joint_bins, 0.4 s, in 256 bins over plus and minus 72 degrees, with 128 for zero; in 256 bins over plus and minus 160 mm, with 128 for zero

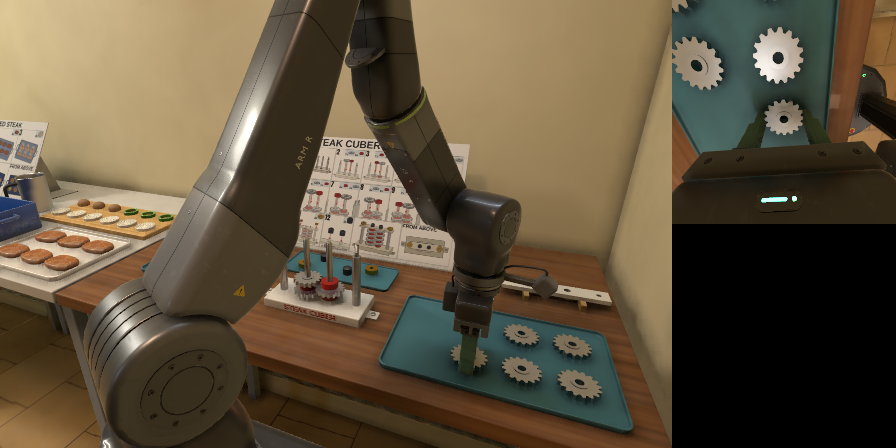R joints 28 39 103 0 38 -118, 397 -253 19, 0 0 -100, -100 -1 0, 53. Torso joints 414. Base. Camera -153 -271 443, 85 37 -37, 40 -92 -1

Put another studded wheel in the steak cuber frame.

120 114 128 128 143 135 99 128 128 128 128
